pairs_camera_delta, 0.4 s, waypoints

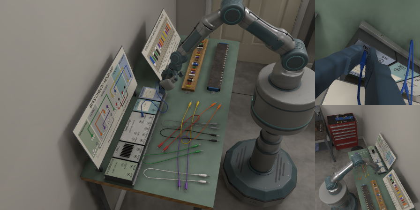R 26 -85 1798, -37 69 62, 8 69 -72, 10. Base. Camera 1328, -5 -68 -73

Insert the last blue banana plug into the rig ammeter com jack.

position x=+0 y=-1 z=-1 rotation rx=+0.4 ry=-0.2 rz=-0.1 grip=+15 | base forward=+0 left=+0 turn_left=+0.0
